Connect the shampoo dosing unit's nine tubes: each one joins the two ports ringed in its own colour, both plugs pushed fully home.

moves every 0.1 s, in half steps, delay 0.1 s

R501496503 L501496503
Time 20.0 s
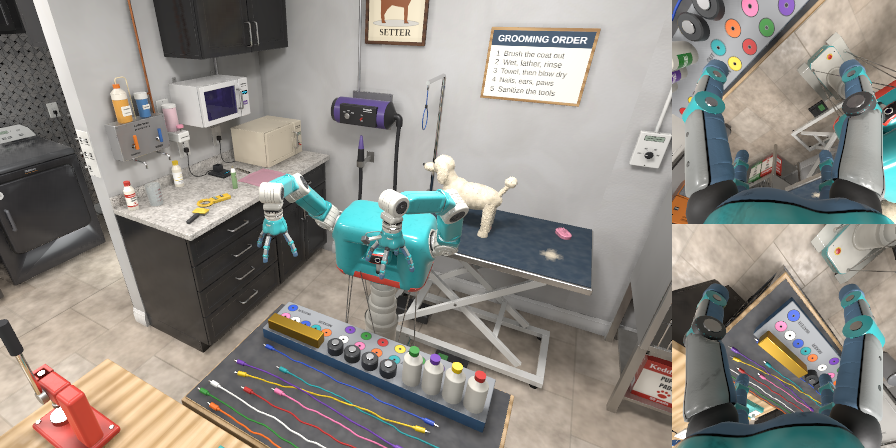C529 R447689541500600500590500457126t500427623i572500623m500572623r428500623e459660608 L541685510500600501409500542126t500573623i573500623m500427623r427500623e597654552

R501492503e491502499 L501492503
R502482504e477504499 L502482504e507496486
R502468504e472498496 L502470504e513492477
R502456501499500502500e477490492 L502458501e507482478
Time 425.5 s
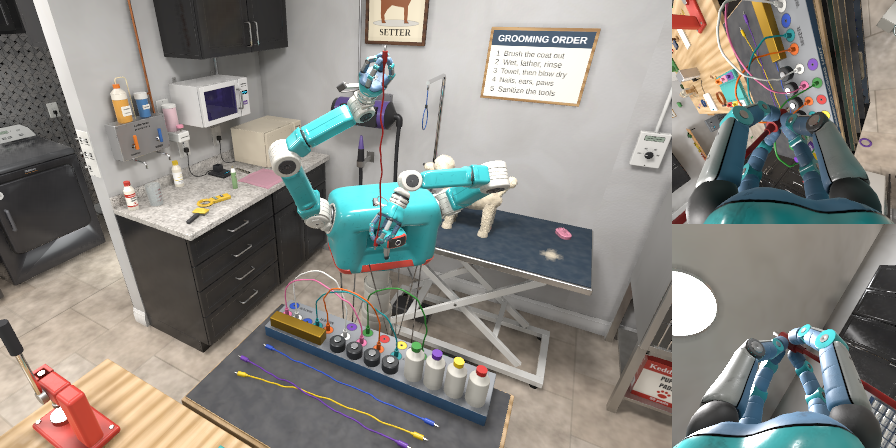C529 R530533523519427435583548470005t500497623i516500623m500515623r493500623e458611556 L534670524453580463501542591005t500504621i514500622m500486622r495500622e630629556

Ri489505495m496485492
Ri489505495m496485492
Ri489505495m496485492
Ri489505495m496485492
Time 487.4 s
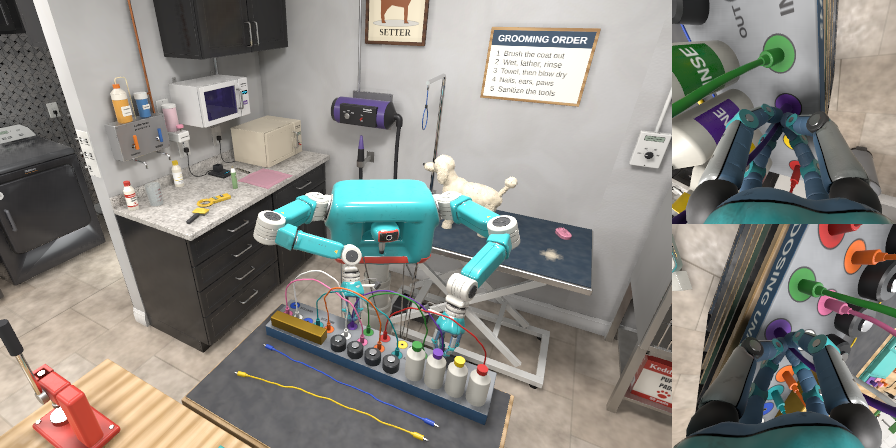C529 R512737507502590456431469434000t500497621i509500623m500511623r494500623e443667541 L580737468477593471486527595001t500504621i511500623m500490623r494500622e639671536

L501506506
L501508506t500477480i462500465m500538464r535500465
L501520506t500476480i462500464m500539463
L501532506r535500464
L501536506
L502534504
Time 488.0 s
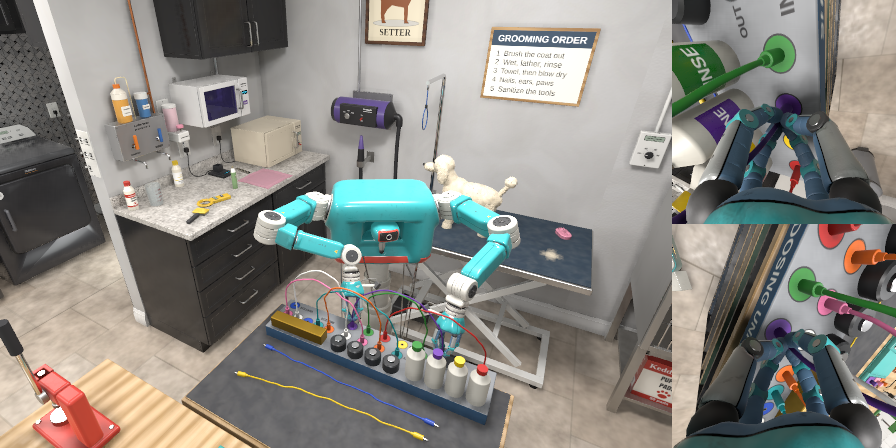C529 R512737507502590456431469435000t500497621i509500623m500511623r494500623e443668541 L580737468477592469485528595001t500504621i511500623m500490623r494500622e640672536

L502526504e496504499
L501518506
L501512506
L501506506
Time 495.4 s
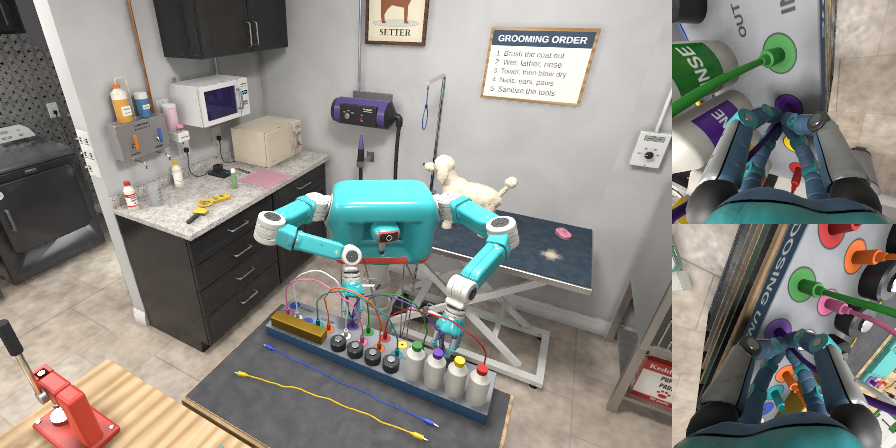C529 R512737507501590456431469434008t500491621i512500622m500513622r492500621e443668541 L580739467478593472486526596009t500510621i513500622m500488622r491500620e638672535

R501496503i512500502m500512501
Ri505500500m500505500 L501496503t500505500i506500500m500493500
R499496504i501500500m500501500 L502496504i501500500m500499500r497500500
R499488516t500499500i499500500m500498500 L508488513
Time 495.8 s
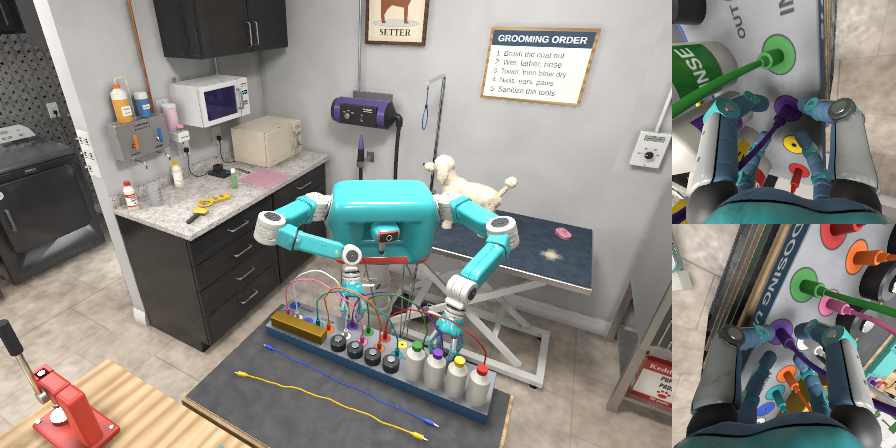C529 R512737507501590456431469434033t500478623i524500623m500524623r478500624e443668541 L580739467477593472486526596045t500528623i530500623m500470623r472500623e639671535

R498478528501500503500 L518476524
R498468547498496506500m500499500e503468507 L529464540500498500500
R499456564499492509500 L536454555497496501500
R494442575500488514500 L528440566496494502500
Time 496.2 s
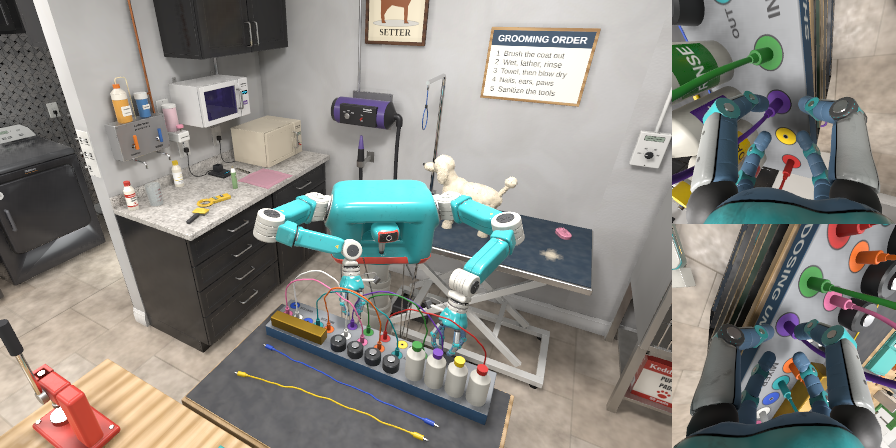C529 R512732515500590456434467433032t500477623i523500623m500523623r478500624e443661543 L584733474478593471485526595045t500529623i529500623m500471623r471500623e648665540

R491432575501486520500 L515430572496492502500
R488422569502484523500 L494420568496490502500e528440538
R485416559505482522500 L479414558496490502500
R472412546509482523500 L468410553496492502500
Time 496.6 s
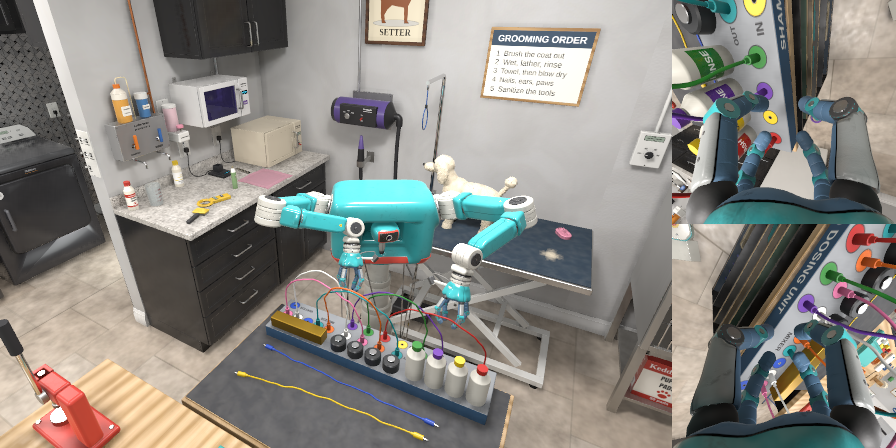C529 R510716530492590456447459426032t500477623i523500623m500523623r478500624e445648548 L586717488478592466478529593045t500529623i529500623m500471623r471500623e655652549

R459414533512482525500 L464410551496492502500
R443418513515480524500 L464410551494490501500
R431428495517480525500 L463410550493490503500
R419440481520480525500 L461410548495490504500e480448523
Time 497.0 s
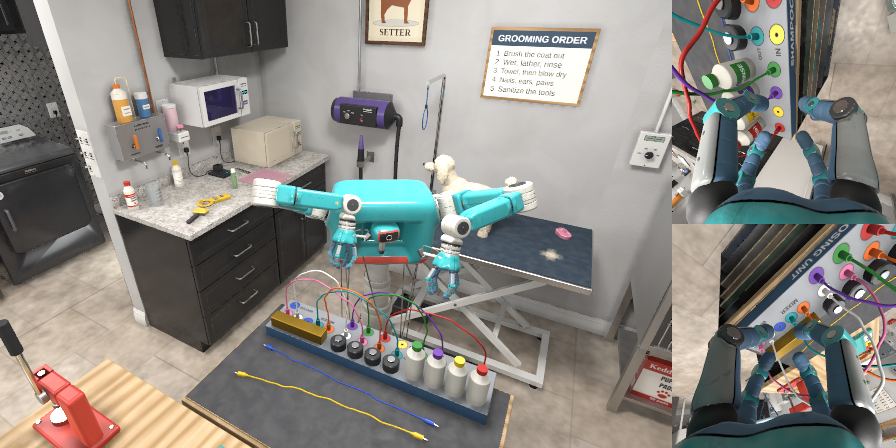C529 R499698536481591463467459415032t500477623i523500623m500523623r478500624e436640558 L578698499479590461471533590045t500529623i529500623m500471623r471500623e653642553

R415452468521480523500 L464412548496490502500e477448523
R412464459520482520500 L464410551496490502500e475452524
R413474454521484519500 L463410550496492502500e473454523
R412480452521484519500 L464412548496492502500e470454523
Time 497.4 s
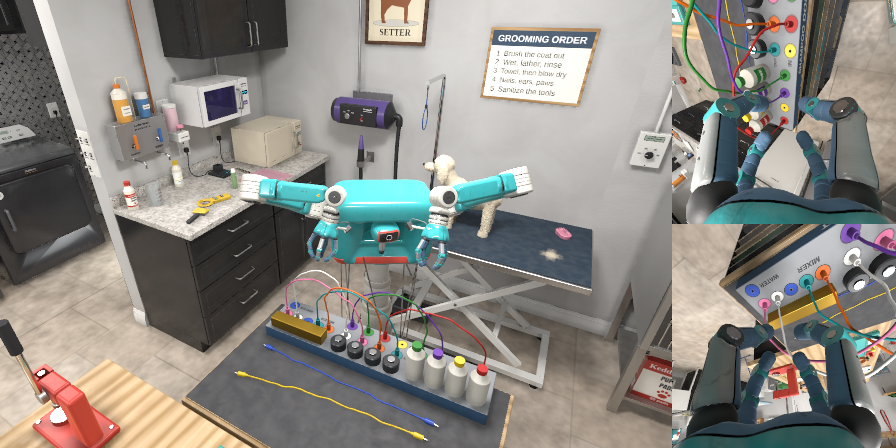C529 R480689529471592475485470406032t500477623i523500623m500523623r478500624e426643566 L570678509481588456464535586045t500529623i529500623m500471623r471500623e648631559

R414486448521484519500e482504517 L466416547493490503500
R413494447522484517500e491498513 L469422544493492503500
R413498447522484517500e495504504 L472430539496494502500
R414506446522486517500e502502497 L476440532499494502500
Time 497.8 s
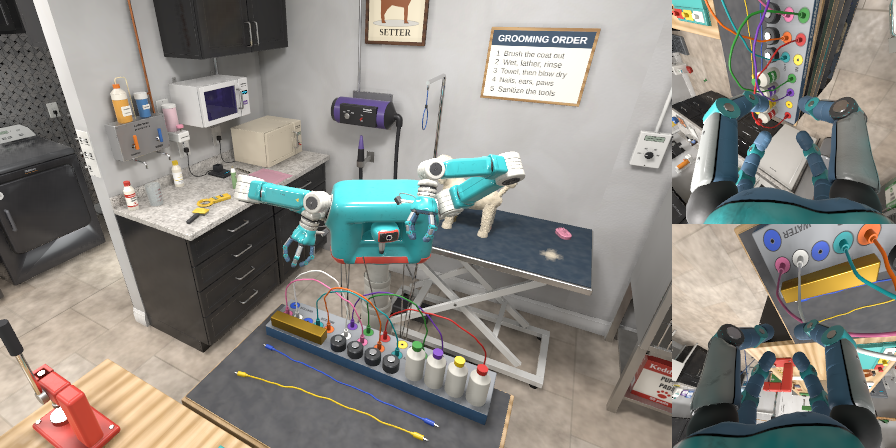C529 R460687517462591487499486401032t500477623i523500623m500523623r478500624e423644568 L563660519482586451458538582045t500529623i529500623m500471623r471500623e641622564

R416514445525486516500e506506487 L481454526499494502500
R417522448526484515500e507514478 L487464520497496501500
R420534450527486513500e509522472 L491474513
R421546453529486514500e514528464 L495486508
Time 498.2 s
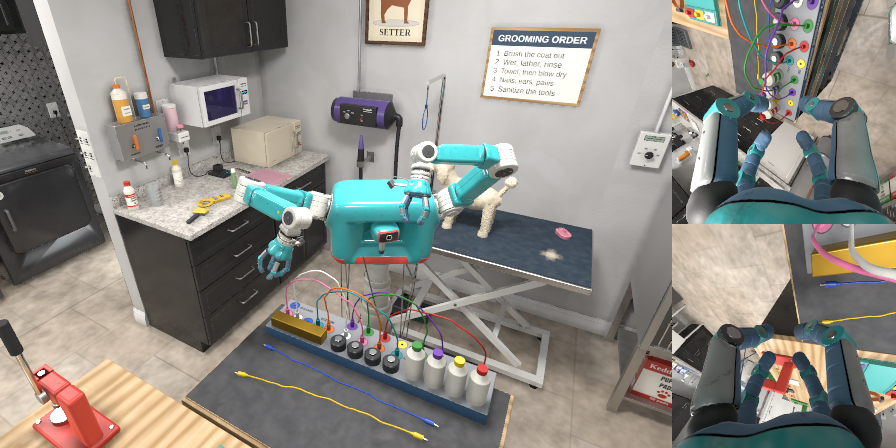C529 R441691506452588501510506401032t500477623i523500623m500523623r478500624e425647564 L559651524483585450455539580045t500529623i529500623m500471623r471500623e638618567

R429556455529486514500e518532462
R439566462528488511500
R449574471527490510500
R462576482523490508500
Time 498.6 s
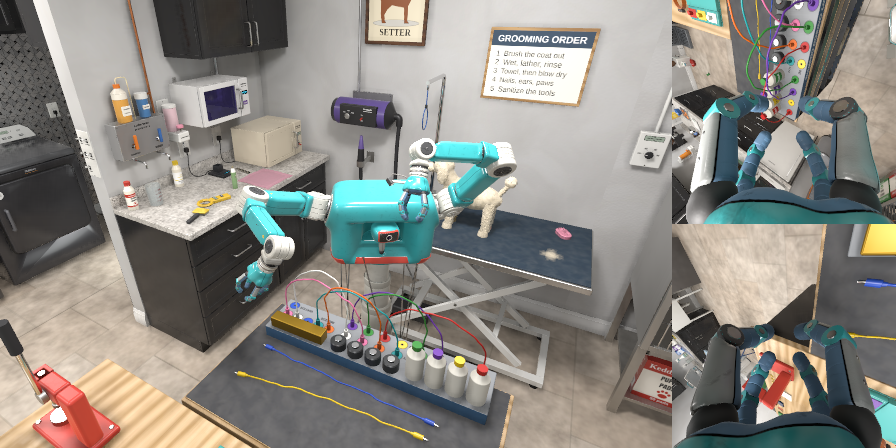C529 R425705497444581515517530406032t500477623i523500623m500523623r478500624e429655555 L559651524483585450455539580045t500529623i529500623m500471623r471500623e637618567

R472572489520492506500
R482562495516494505500 L501496503
R490552501512496503500
R496538502509498501500
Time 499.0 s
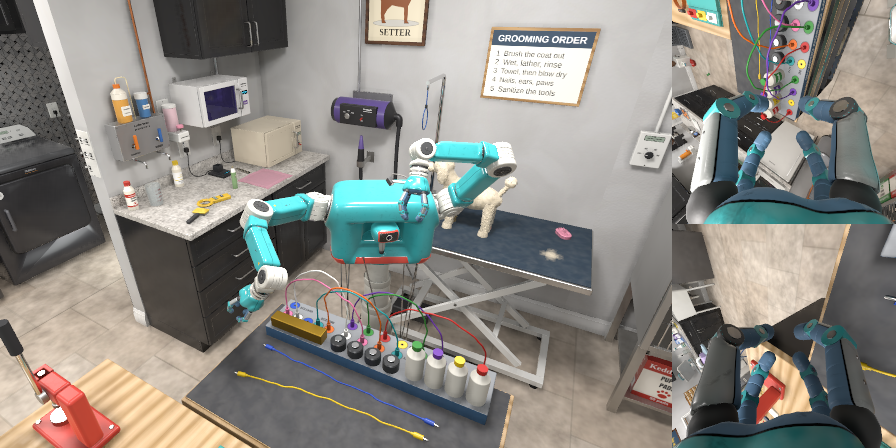C529 R420720495439576524521544413032t500477623i523500623m500523623r478500624e432664549 L559650524483585450455539580045t500529623i529500623m500471623r471500623e637618567

R497526501504498501500
R499512502
hold
hold
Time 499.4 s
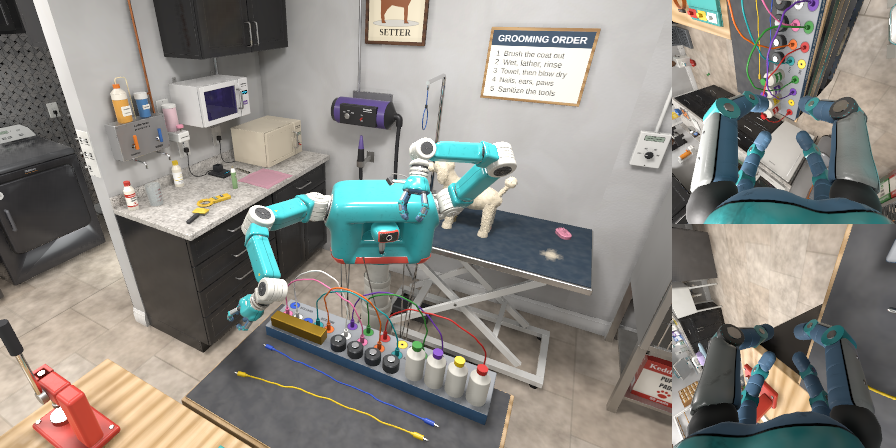C529 R419726495439575526521547414032t500477623i523500623m500523623r478500624e432666548 L559650524483585450455539580045t500529623i529500623m500471623r471500623e637618567

hold
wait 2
R500494500
hold
hold
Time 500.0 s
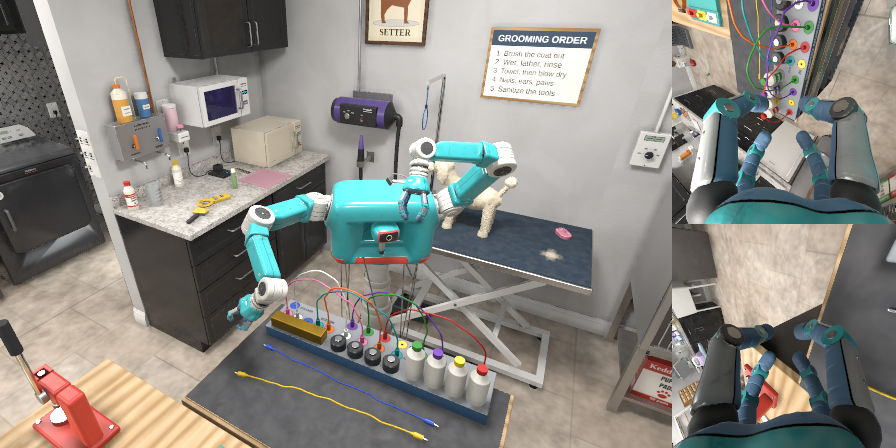C529 R419725495439575526521547414032t500477623i523500623m500523623r478500624e433666548 L559650524483585450455539580045t500529623i529500623m500471623r471500623e637618567

R501498503
hold
B504500504
B517500513
B531501527
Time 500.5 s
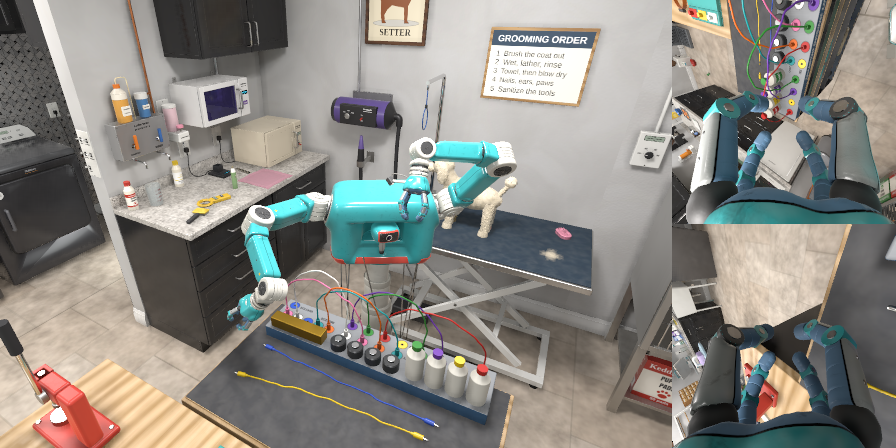C529 R420725491438575524522546414032t500477623i523500623m500523623r478500624e433666543 L560650523484585449454539580045t500529623i529500623m500471623r471500623e638618565

R505502489502500501500 B539501535
L504502491 B538500534
R498496503 B529501526
B514502508
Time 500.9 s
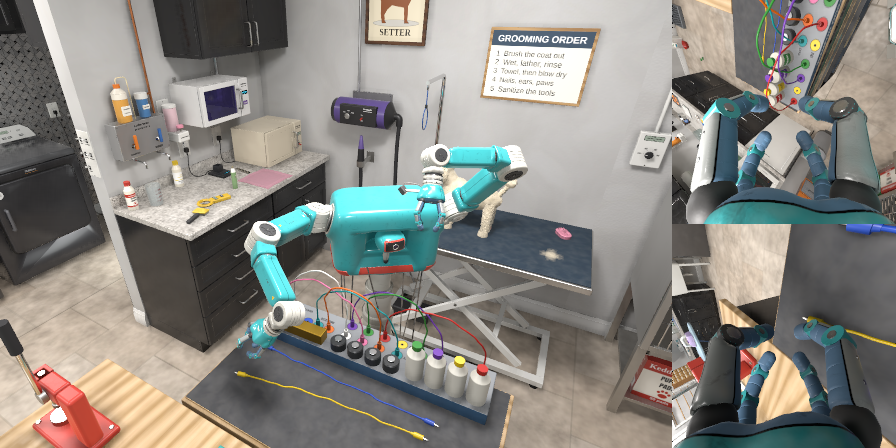C529 R435726461436574519531548418032t500477623i523500623m500523623r478500624e442666516 L570651506489585449446538575045t500529623i529500623m500471623r471500623e643618559

R497492512
hold
hold
L502500494
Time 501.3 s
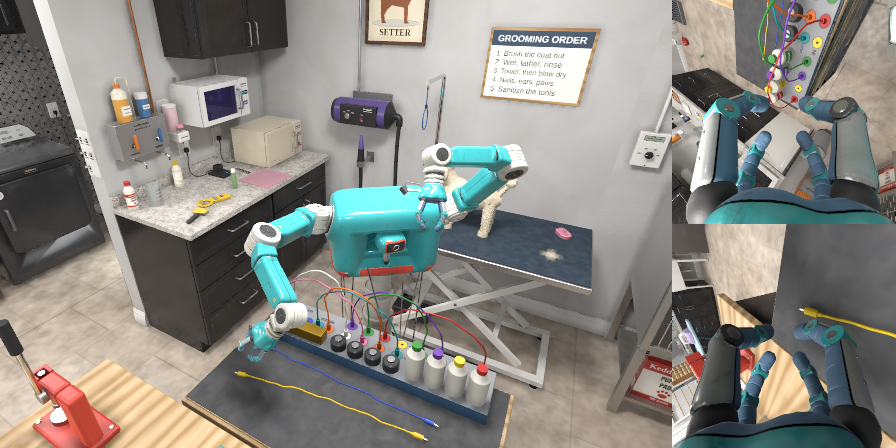C529 R434725462436574519531547417032t500477623i523500623m500523623r478500624e441666516 L570650507489585448446539575045t500529623i529500623m500471623r471500623e643618558

hold
hold
hold
hold
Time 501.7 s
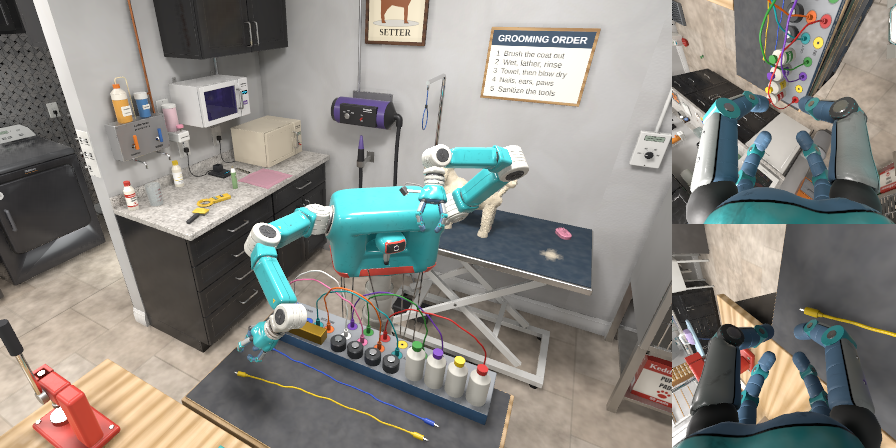C529 R433725462436574519530547417032t500477623i523500623m500523623r478500624e441666517 L569650507489585448446539575045t500529623i529500623m500471623r471500623e643618557

hold
R505512496 L485498505 B500500500
R511528495 L466496511497498501500
R506546494 L445496514497494501500
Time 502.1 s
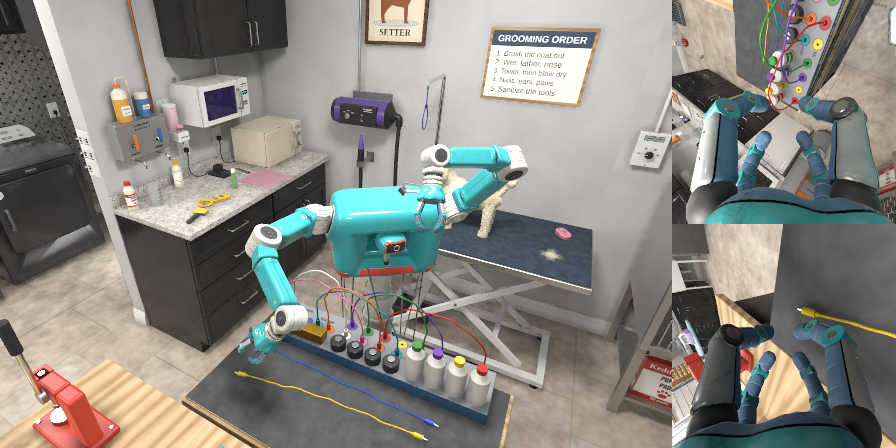C529 R435729461436574519530547417032t500477623i523500623m500523623r478500624e443668516 L566650507489584448446539574045t500529623i529500623m500471623r471500623e640617557

R499560497 L429498513496492502500
R496558499 L415498516496492502500
R493548503 L410496520494492501500e414482503
R495532504 L410496520494492501500e412484509
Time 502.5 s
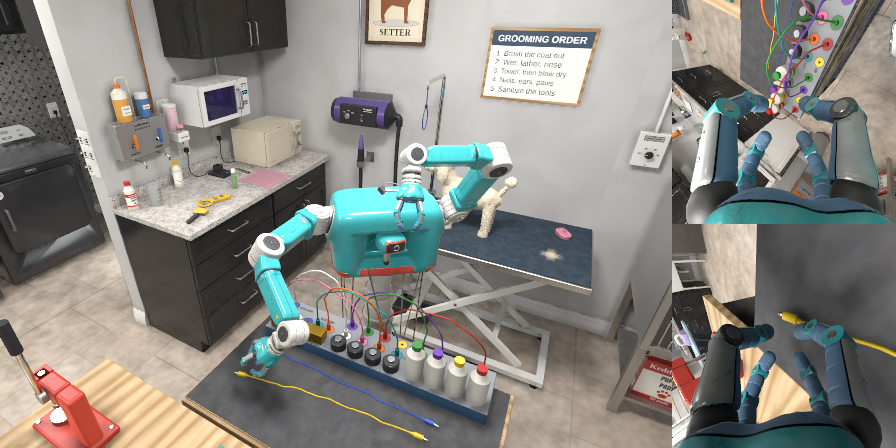C529 R434741461436574519530547417032t500477623i523500623m500523623r478500624e444675514 L548650510491583445441540570045t500529623i529500623m500471623r471500623e623614556

R495522504 L413496519496494502500
R498510503 L423498519496494502500
R499502502 L434498516496494502500
L446498513496496502500
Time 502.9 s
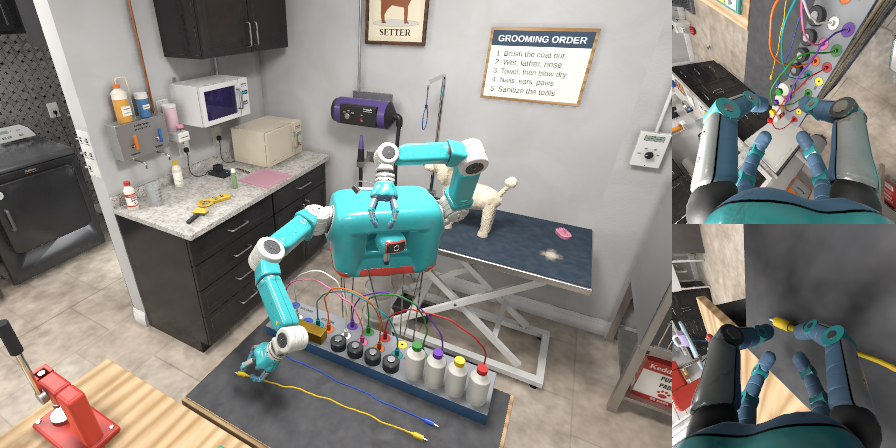C529 R433745461436574519530547417032t500477623i523500623m500523623r478500624e444677514 L531650513493581442437542566045t500529623i529500623m500471623r471500623e606613558

L455498511497496501500
L467498507
L477496506499498502500
L489496505
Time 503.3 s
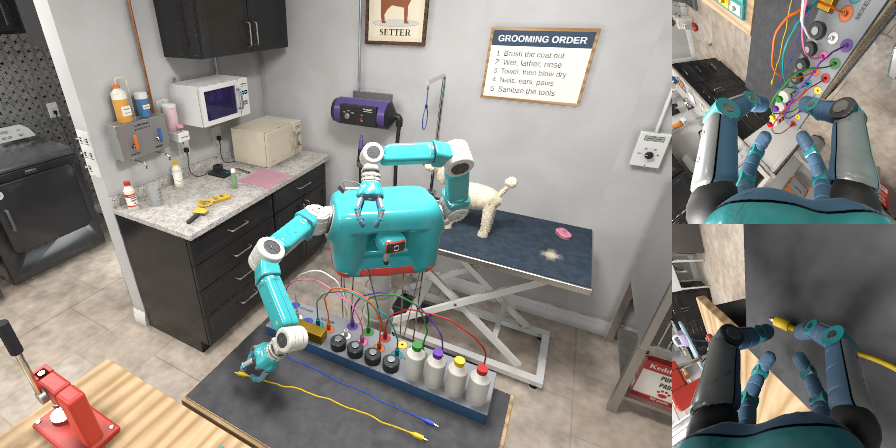C529 R433745461436574519530547417032t500477623i523500623m500523623r478500624e444677514 L523650515494581441435542563045t500529623i529500623m500471623r471500623e598614559

hold
hold
hold
R489502505
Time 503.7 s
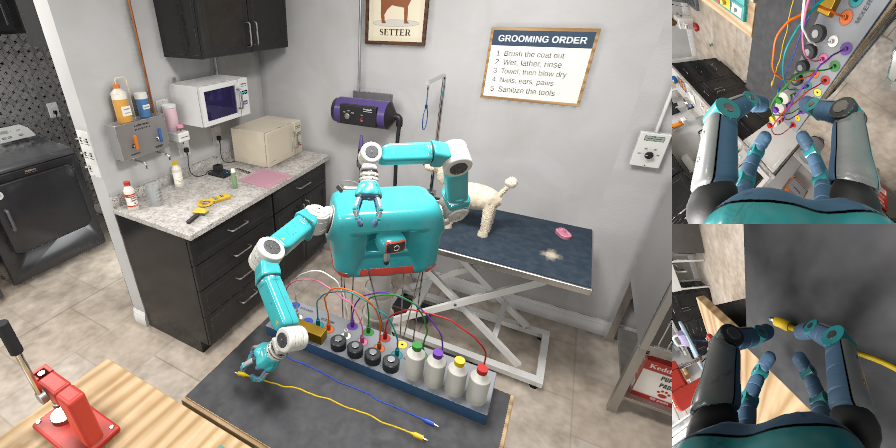C529 R433745461436574519530547417032t500477623i523500623m500523623r478500624e444677514 L523650515494580441435542563045t500529623i529500623m500471623r471500623e597614559

R478508507
R468516508
R466520509
R473520508
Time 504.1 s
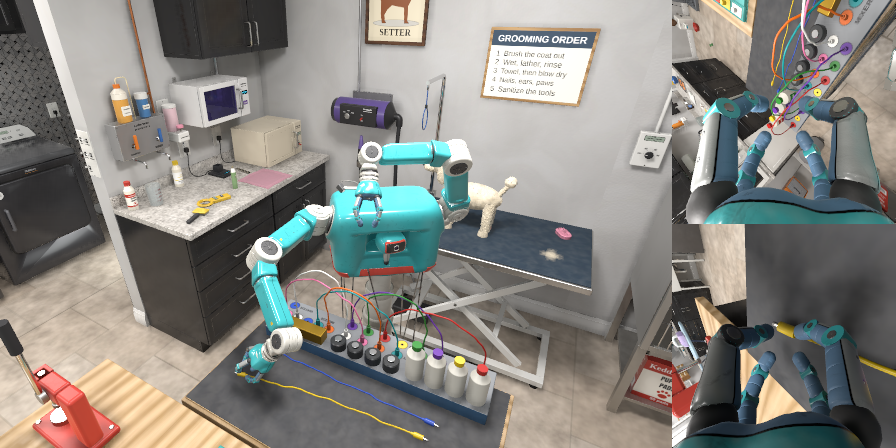C529 R427748462436574519530547417032t500477623i523500623m500523623r478500624e441679515 L523650515494580441435542563045t500529623i529500623m500471623r471500623e597614559

R481520507
R488516504
R493510503
R496508502
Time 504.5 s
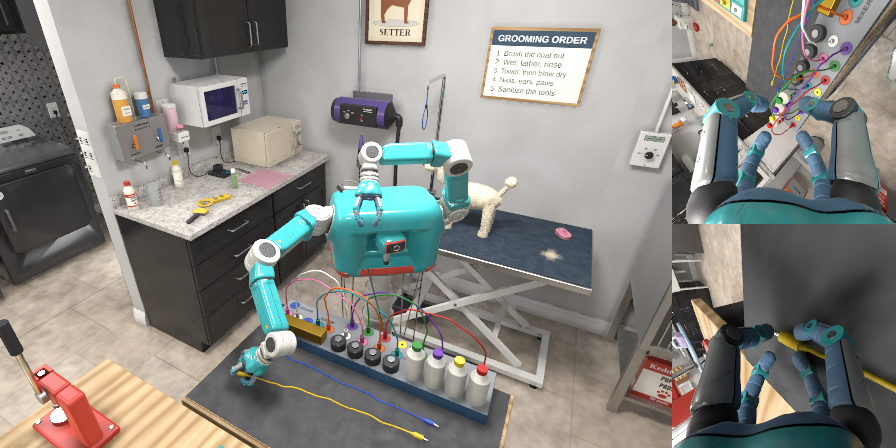C529 R425751463436574519530547417032t500477623i522500623m500522623r478500624e440681516 L524650515494580441435542563045t500529623i529500623m500471623r471500623e597613559

hold
R496508502
hold
Rt500504500i497500501m500497501r505500500
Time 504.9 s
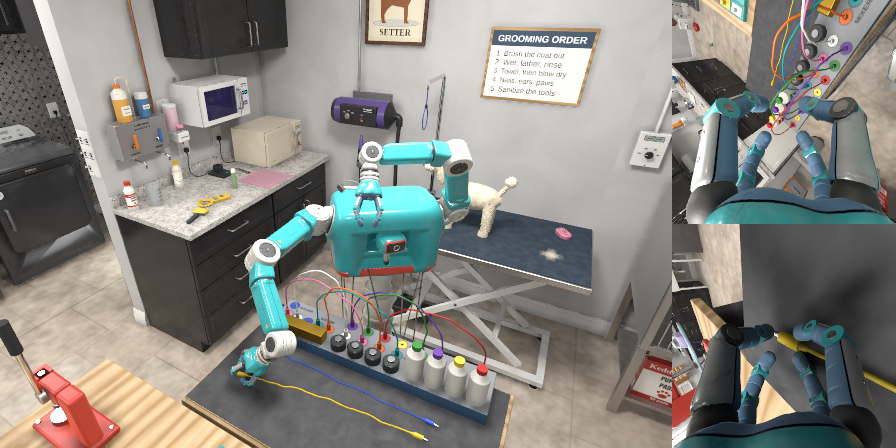C529 R425751463436575519530547417031t500477623i522500623m500522623r478500624e440681516 L523650515494580441435542563045t500529623i529500623m500471623r471500623e597613559

R498502503500498500500t500505500i496500500m500496500r506500499
R501498503t500505500
R499496502502498501500t500505500i496500500m500495500r506500500
Rt500505500i496500500r505500500e504494498
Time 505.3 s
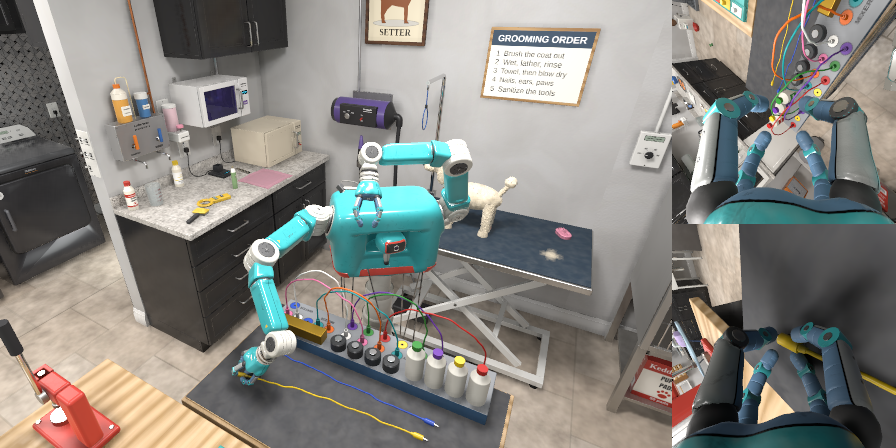C529 R425752463436574518532547418022t500483623i518500623m500518623r483500623e439680516 L523650515494580441435542563045t500529623i529500623m500471623r471500623e597614559

R502498501t500505500i501500500m500501500r505500500
Rt500505500i501500500m500501500r506500500
R501500503t500505500r505500500
R501500503t500505500r505500500
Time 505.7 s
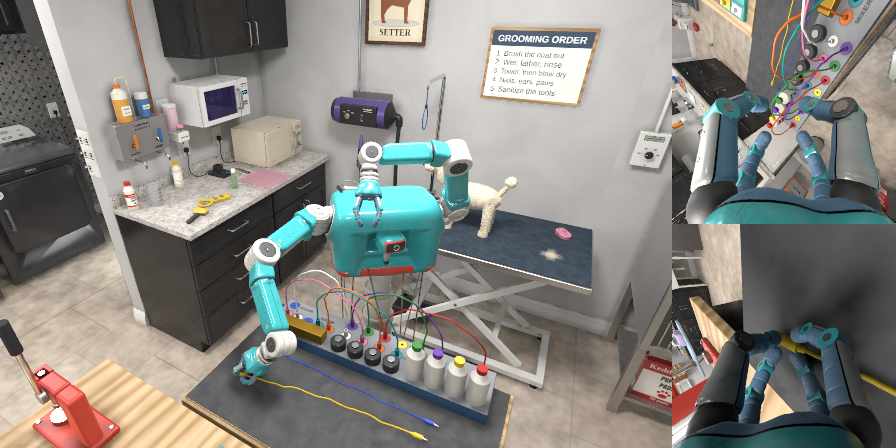C529 R425752463436574518532547418016t500489623i518500623m500518623r489500624e440680516 L523650515494580441435542563045t500529623i529500623m500471623r471500623e597613559

Rt500505500r506500500
R501502503t500505500r506500500
Rt500505500r506500499
Rt500503498i496500499m500496499r506500497
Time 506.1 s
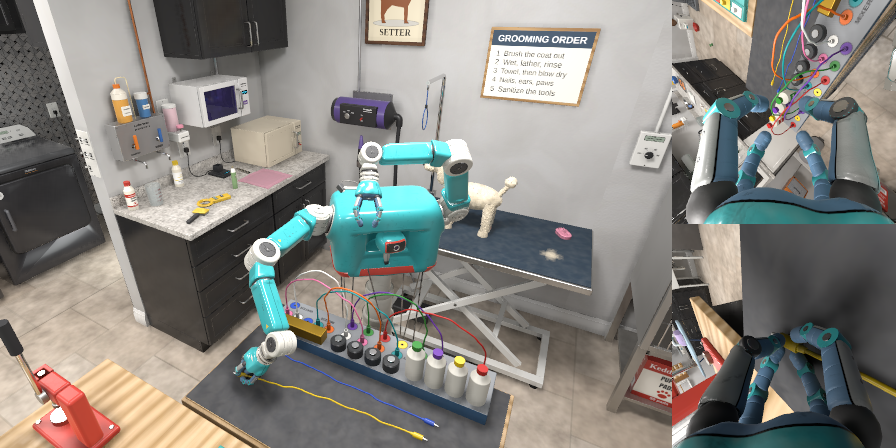C529 R425752463435574518531547418012t500493624i518500623m500518623r493500625e440680516 L523650515494580441435542563045t500529623i529500623m500471623r471500623e597613559

R499504502t500508495i489500495m500488495r513500492
Rt500506495i491500496m500491496r510500493
hold
Rt500506496i491500496m500491496r512500493
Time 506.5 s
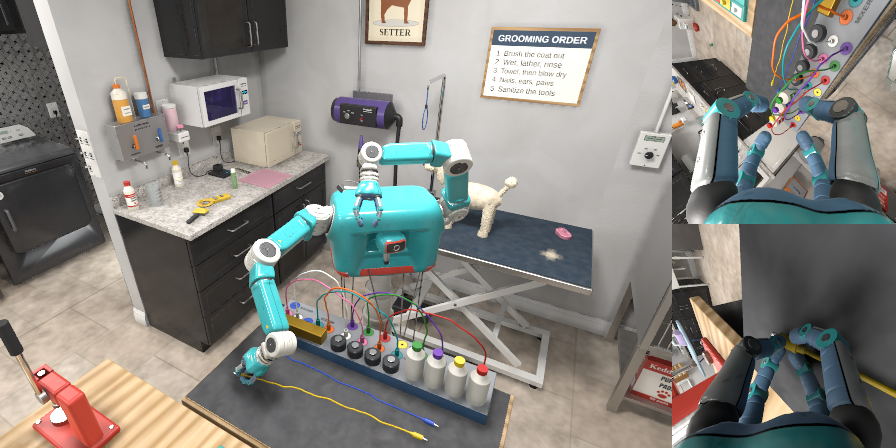C529 R425752463435574518531547418009t500494623i516500622m500516622r493500624e440680515 L523650515494580441435542563045t500529623i529500623m500471623r471500623e597613559

Rt500507496i490500495m500490495r513500492
Rt500508496i489500495m500489495r514500492
Rt500509495i487500494m500488494r516500491
Ri486500493m500487493r517500489
R501500503t500510494i485500493m500485493r518500489
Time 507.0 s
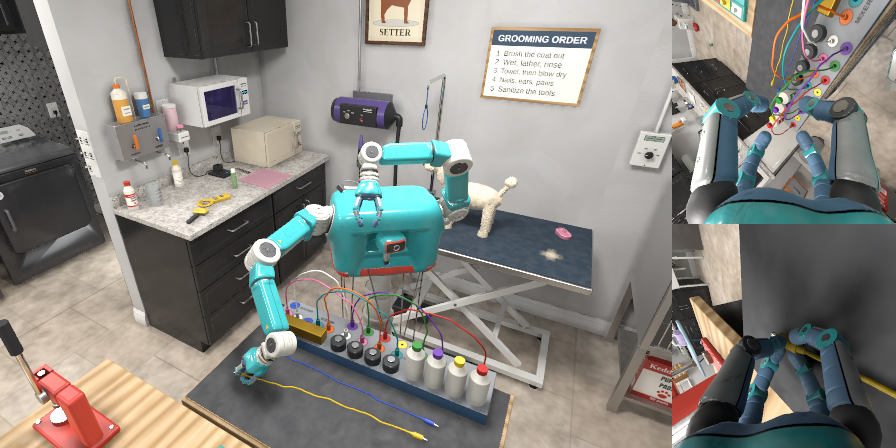C529 R425752463435574518531547418008t500494622i516500622m500516622r493500623e440680515 L523650515494580441435542563045t500529623i529500623m500471623r471500623e597613559

R501496503t500511493i484500492m500484492r519500488
R502492501t500512493i483500491m500483491r520500487
R502484501
R502474501t500507495i488500494m500489494r514500491
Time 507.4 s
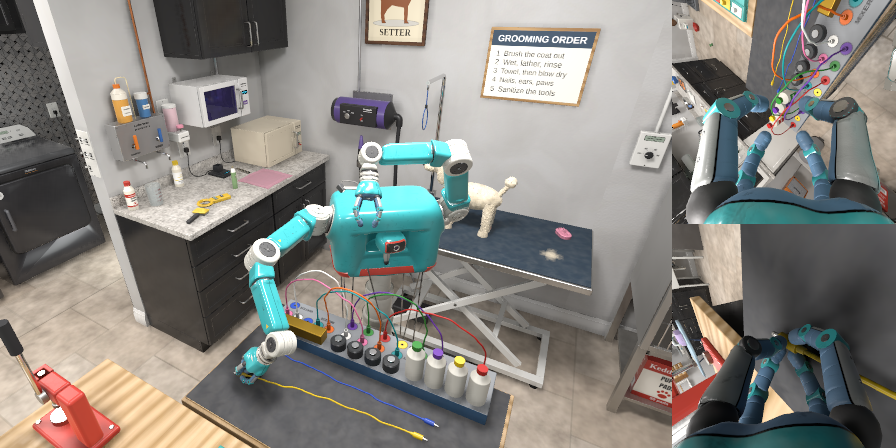C529 R425751463435574518532548418007t500495622i516500622m500515622r494500623e440679516 L523650515494580441435542563045t500529623i529500623m500471623r471500623e597613559

R502470501
R502480501
Rt500508496
hold
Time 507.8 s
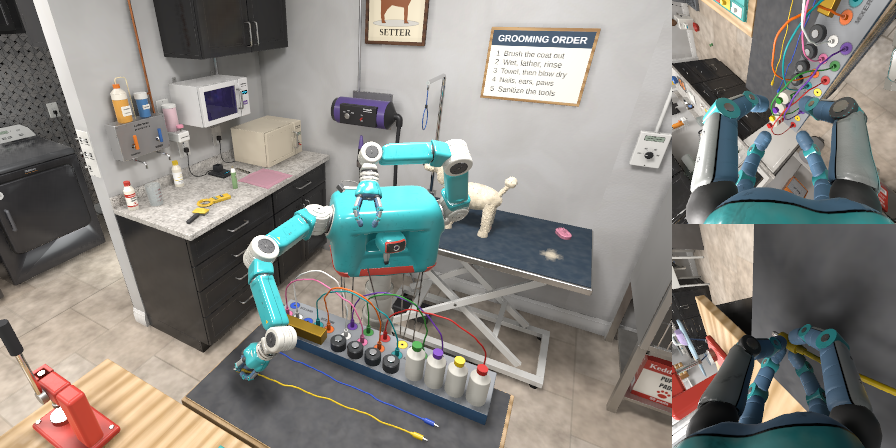C529 R425747463436574518532547418008t500494622i516500622m500515622r494500623e439677516 L523650515494580441435542563045t500529623i529500623m500471623r471500623e597613559

hold
R509488489497498501500
R522480478496496502500
R538468465494494506500
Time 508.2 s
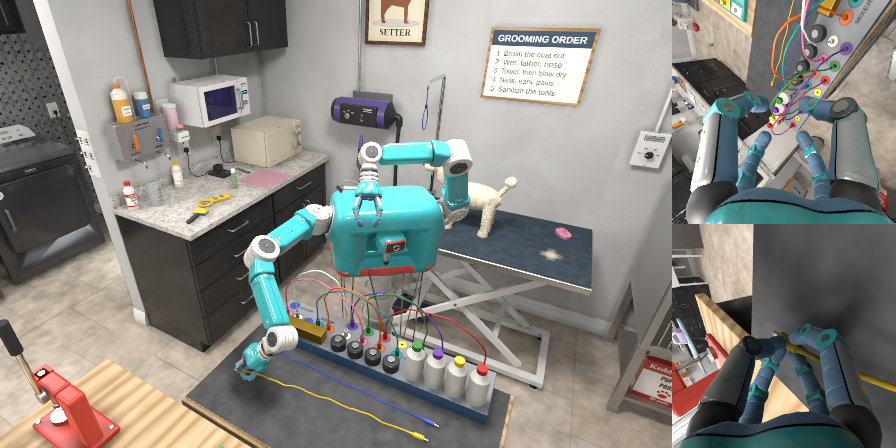C529 R427745461435574516532547418008t500494622i516500622m500515622r494500623e441677515 L523650515494580441435542563045t500529623i529500623m500471623r471500623e597613559

R551456455490490508500
R564442446485484509500
R573432440481480514500e555472481
R578426444478478515500e557466482
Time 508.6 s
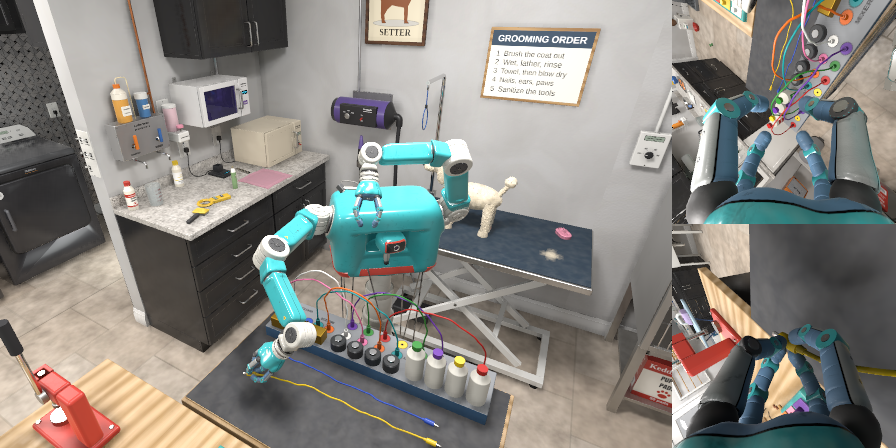C529 R441733448428570501538541417008t500494622i516500622m500515622r494500623e451673511 L523650515494580441435542563045t500529623i529500623m500471623r471500623e597613559

R581420446476476515500e553462489
R580416452473472518500
R580416459472470520500
R580416466472470520500
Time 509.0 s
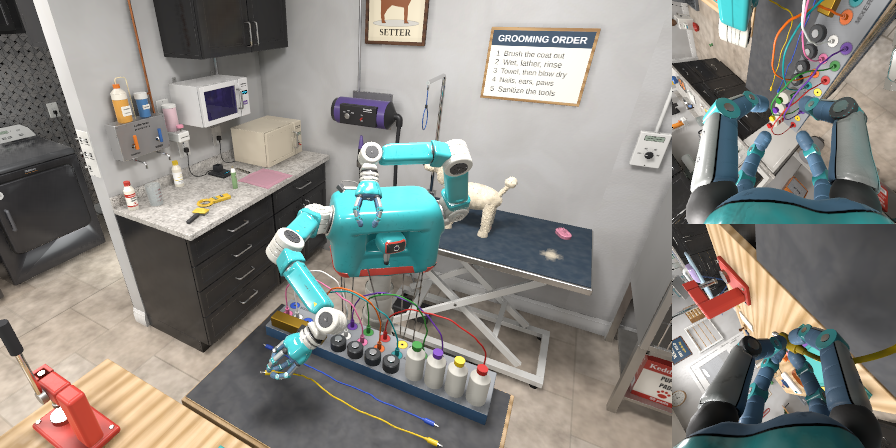C529 R458715436422557473551531419008t500494622i516500622m500515622r494500623e462664509 L523650515494580441435542563045t500529623i529500623m500471623r471500623e597614559

R576418471471470519500
R573418476470468521500
R571420482470468521500
R571420487470468521500e525460509
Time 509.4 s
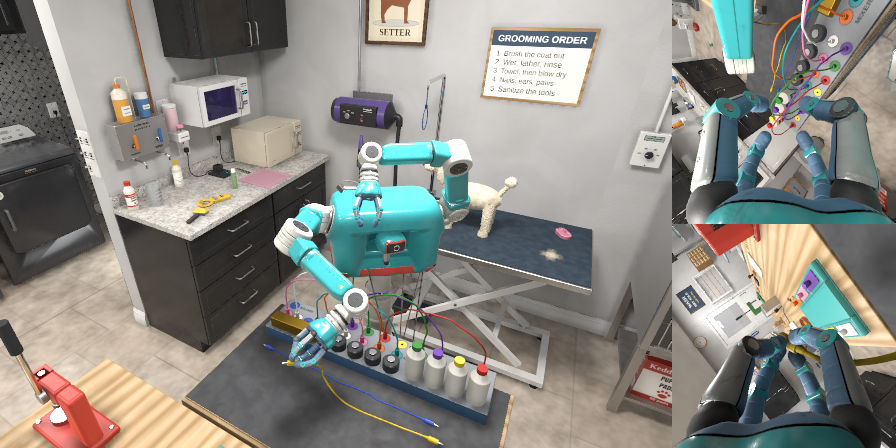C529 R475697429425535444565522427008t500495622i516500622m500515622r494500623e468656510 L523650515494580441435542563045t500529623i529500623m500471623r471500623e597614559

R567424489471470522500e527462510
R569424490470468521500
R565428492471468519500
R563428496470470521500
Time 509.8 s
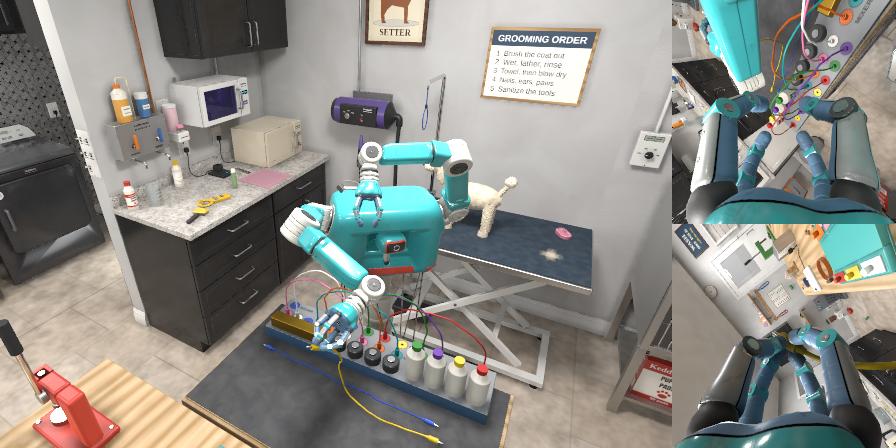C529 R491680426438508422578519440008t500495622i516500622m500515622r494500623e473649512 L523650515494580441435542563045t500529623i529500623m500471623r471500623e597613559

R566428498470470521500
R566428498471468522500i488499494
R563428499472468520500i488499494e517476511
R563428499471468519500i488499494e518476512
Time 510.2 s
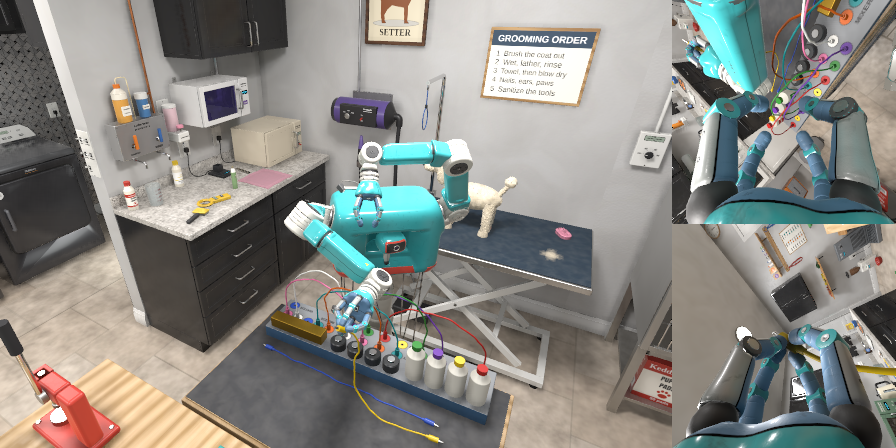C529 R506664425459481411587520456008t500494622i516500622m500515622r494500623e476644514 L523650515494580441435542563045t500529623i529500623m500471623r471500623e597613559

R564430501470468521500i488499494
R564430501470468521500i488499494m501489494
R562428500470468521500i488499494m501489494
R564428501470468521500i488499494
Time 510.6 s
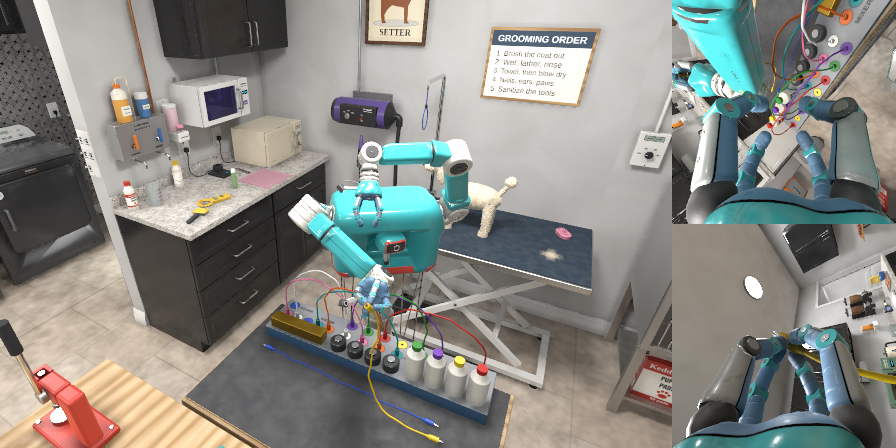C529 R520648425486456411592527472008t500495622i516500622m500515622r494500623e479641516 L523650515494580441435542563045t500529623i529500623m500471623r471500623e597613559

R565428502470468521500i488499494
R563426503470468521500i488499494e507504497
R561424502470468521500i488499494
R557428501473472518500t500509495i486499493m501487494r516500490
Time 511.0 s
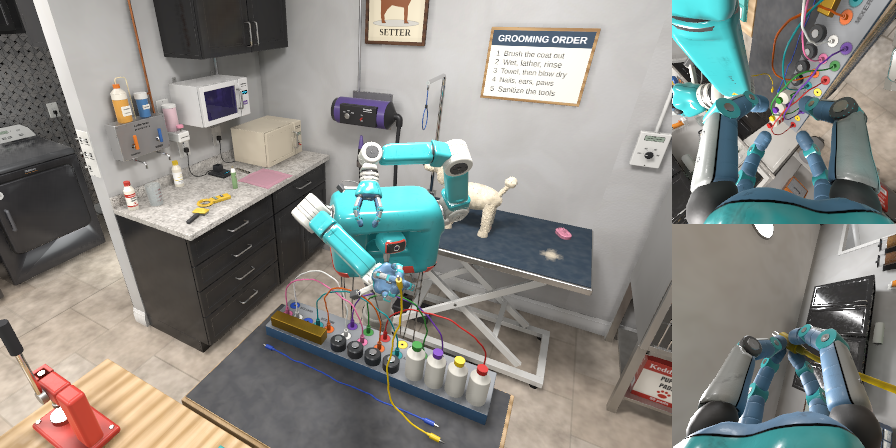C529 R535632425515437424592537488008t500495622i516500622m500515622r494500623e481641516 L523650515494580441435542563045t500529623i529500623m500471623r471500623e597614559

R557430501475474517500t500510493i484499491m501485492r518500488
R551438502477476516500t500509495i486499493m501487494r516500490e517514492
R538446501482480512500t500508495i487499494m501488494r515500491e514516493
R524456499487486508500i487499494m501488494
